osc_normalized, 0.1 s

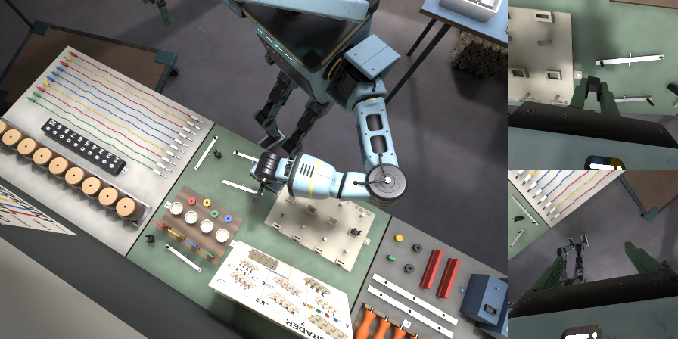R 362 -338 380, 0 0 -100, 0 -100 0, 110. L 422 271 97, 0 0 -100, 19 -98 0, 24. Base. Camera 627 446 1107, -20 -23 -95, -76 66 0

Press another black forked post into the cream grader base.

[0.000, 0.000, 0.000, 0.000, 0.000, 0.000, -1.00, -0.060, 0.147, 0.002, -0.003, 0.001, 0.022, 0.99, 0.000, 0.000, 0.000]
